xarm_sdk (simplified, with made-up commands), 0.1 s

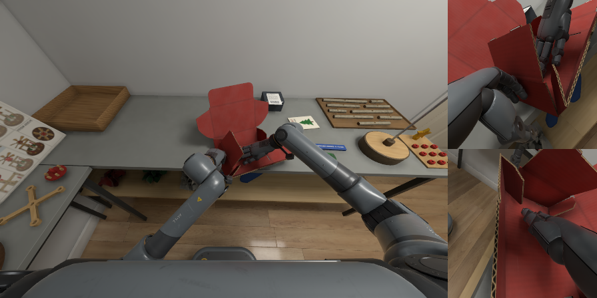R 517 -153 774, -3 -2 -100, 15 99 -3, 29, tips 59 103 74, 33 142 97, 6 154 100, -22 143 99. L 455 24 829, 9 -2 -100, -96 28 -10, 50, tips 17 -12 123, 26 -77 124, 6 -81 124, -16 -82 121. Base. Head 0 52. Camera 122 2 1370, 62 0 -78, 0 -100 0
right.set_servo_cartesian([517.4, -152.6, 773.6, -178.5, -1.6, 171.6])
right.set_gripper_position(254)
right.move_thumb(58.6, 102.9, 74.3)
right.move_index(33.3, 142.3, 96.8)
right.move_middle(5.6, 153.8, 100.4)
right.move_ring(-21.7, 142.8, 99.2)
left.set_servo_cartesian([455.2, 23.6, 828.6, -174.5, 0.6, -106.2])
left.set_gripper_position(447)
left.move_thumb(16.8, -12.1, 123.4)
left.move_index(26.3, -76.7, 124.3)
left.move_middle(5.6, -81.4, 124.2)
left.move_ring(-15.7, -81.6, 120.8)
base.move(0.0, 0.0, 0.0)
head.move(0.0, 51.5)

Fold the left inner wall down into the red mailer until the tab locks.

right.set_servo_cartesian([509.6, -157.2, 754.3, -172.3, -3.8, 173.0])
right.set_gripper_position(116)
right.move_thumb(58.4, 103.0, 74.3)
right.move_index(33.2, 142.4, 96.6)
right.move_middle(5.6, 125.6, 123.0)
right.move_ring(-21.2, 139.3, 102.8)
left.set_servo_cartesian([453.0, -10.0, 827.1, -175.6, 0.5, -108.7])
left.set_gripper_position(475)
left.move_thumb(16.7, -12.5, 123.3)
left.move_index(26.6, -81.8, 124.4)
left.move_middle(5.6, -81.7, 124.8)
left.move_ring(-15.6, -81.7, 120.8)
head.move(-0.1, 51.4)
